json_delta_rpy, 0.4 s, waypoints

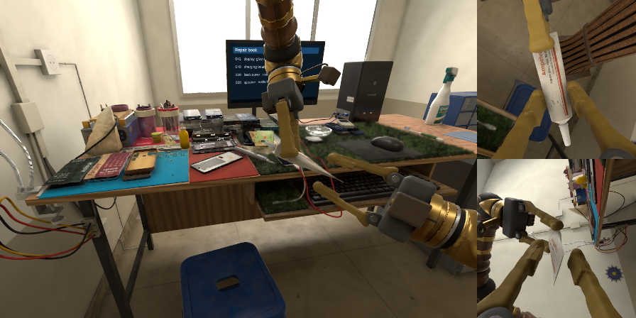R 503 98 869, 9 98 19, -47 20 -86, 35. L 513 170 893, -44 -34 -83, -88 -3 48, 30. Camera 165 52 1032, 76 52 -40, 56 -83 -1

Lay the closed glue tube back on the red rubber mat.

{"right": {"position": {"x": -5.0, "y": -60.6, "z": -13.9}}, "left": {"position": {"x": 30.5, "y": 74.3, "z": -17.7}, "rotation": {"roll": 0.1, "pitch": -10.6, "yaw": 11.4}, "grip": 0.27}}
